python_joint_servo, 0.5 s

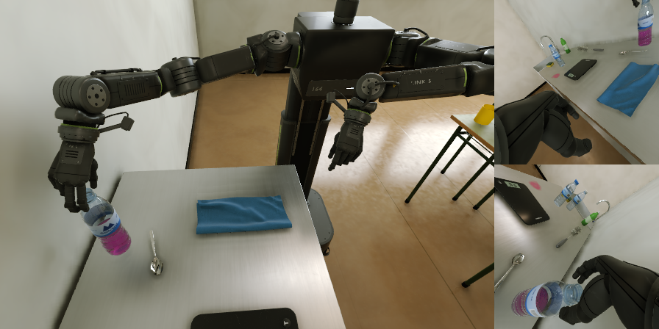R joints 65 70 -37 53 70 -69 -29, 535 -662 1107, 0 -22 -98, 100 0 0, 48, tips 13 9 105, 20 70 105, 5 70 105, -8 34 56, -18 33 50. L joints 100 17 -102 123 54 -68 103, 404 -90 1053, -7 -21 -98, -95 30 0, 24, tips 12 -14 104, 12 -64 106, 5 -36 62, -8 -34 56, -18 -33 50. Torso joints 776. Camera 888 -363 1504, -73 6 -68, 7 100 1
right.servo_j([1.143, 1.221, -0.646, 0.928, 1.230, -1.211, -0.508])
right.gripper.move(0.048)
right.move_thumb(0.013, 0.009, 0.105)
right.move_index(0.020, 0.070, 0.105)
right.move_middle(0.005, 0.070, 0.105)
right.move_ring(-0.008, 0.034, 0.056)
right.move_little(-0.018, 0.033, 0.050)
left.servo_j([1.753, 0.297, -1.774, 2.146, 0.947, -1.188, 1.804])
left.gripper.move(0.024)
left.move_thumb(0.012, -0.014, 0.104)
left.move_index(0.012, -0.064, 0.106)
left.move_middle(0.005, -0.036, 0.062)
left.move_ring(-0.008, -0.034, 0.056)
left.move_little(-0.018, -0.033, 0.050)
torso.move(0.776)

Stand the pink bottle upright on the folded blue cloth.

right.gripper.move(0.031)
right.move_thumb(0.013, 0.016, 0.105)
right.move_index(0.020, 0.060, 0.105)
right.move_middle(0.005, 0.060, 0.105)
right.move_little(-0.017, 0.033, 0.050)
left.move_index(0.012, -0.065, 0.106)
left.move_little(-0.018, -0.033, 0.049)
